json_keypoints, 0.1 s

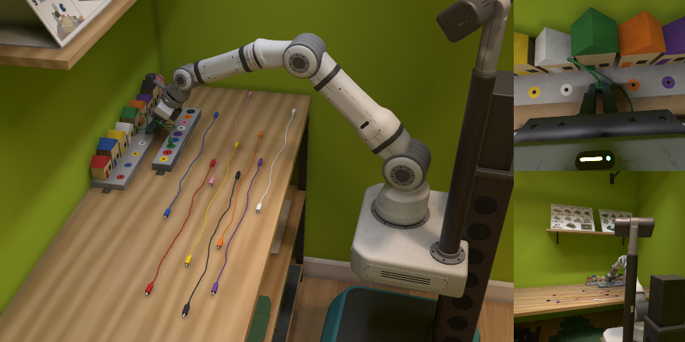R 834 -57 39, 58 5 -82, 8 -100 0, 10. Base. Camera 44 1519 1080, 23 -79 -57, -96 -27 -1
{"arm": {"points": [764.5, -63.0, 137.2, 832.5, -42.6, 39.4, 834.9, -72.4, 39.4]}, "base": [0.0, 0.0, 0.000]}

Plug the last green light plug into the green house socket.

{"arm": {"points": [764.8, -63.0, 138.1, 832.0, -37.6, 39.8, 835.2, -77.7, 39.9]}}
